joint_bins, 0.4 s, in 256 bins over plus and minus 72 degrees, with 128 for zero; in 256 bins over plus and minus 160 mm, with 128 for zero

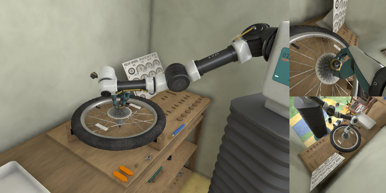R joints 50 25 33 -15 -107 123, 439 -558 946, 0 0 -100, -84 -54 0, 37, tips 14 20 124, 24 72 125, 5 72 125, -10 43 56, -22 42 51. Torso joints 444. Base. Camera 733 352 1477, -39 -80 -45, -91 42 4

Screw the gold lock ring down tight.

128 128 128 128 128 129 117 125 107 132 129 140 130 128 141 131 128 128 128 128 128 128 128 128 128 128
